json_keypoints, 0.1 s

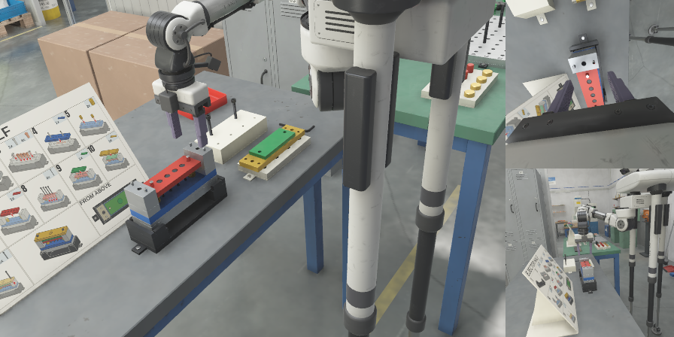R 547 94 177, 0 0 -100, -100 0 0, 64. Base. Camera -157 702 698, 55 -62 -56, -79 -61 -10
{"arm": {"points": [546.4, 93.7, 297.1, 588.6, 94.0, 177.2, 504.8, 93.7, 177.0]}, "base": [0.0, 0.0, 0.000]}

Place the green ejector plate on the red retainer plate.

{"arm": {"points": [539.7, 38.7, 296.4, 582.7, 38.2, 176.2, 495.8, 38.0, 176.6]}, "base": [-0.2, 0.0, 0.000]}
